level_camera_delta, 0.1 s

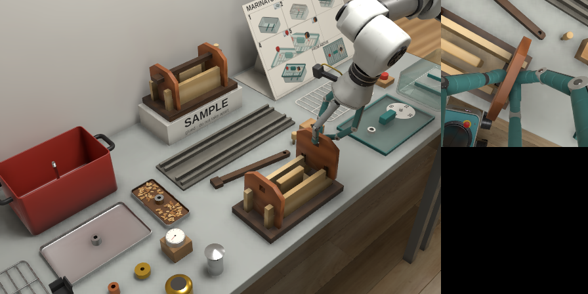R 210 714 897, -27 93 24, 76 5 64, 6, tips 0 -17 199, 7 2 198, -2 2 198. Base. Camera 865, -2 63 77, 100 3 0

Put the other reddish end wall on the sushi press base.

R501501499498504503499t499521493i494489496m506485495 B500500500
